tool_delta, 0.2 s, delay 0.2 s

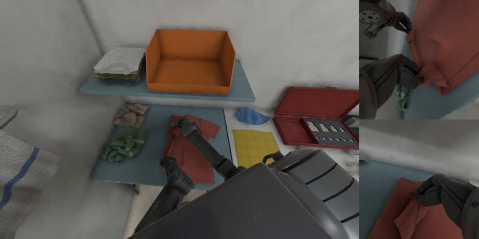R -1 660 478, -41 88 24, 36 -8 93, 0, tips 11 44 101, 19 47 106, 3 50 106, -11 41 103, -23 43 92. L -65 656 216, -48 88 4, -7 1 -100, 1, tips 14 -37 102, 18 -51 105, 4 -50 105, -11 -45 103, -24 -46 92. Base. Head -26 52. Camera 1475, 0 78 62, 100 0 0

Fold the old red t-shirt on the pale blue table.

R500500500t503510495i498487495m500492496r500500500l500500500 L505500484499493501517t499513502i500497500m500496501r500493500l500491500
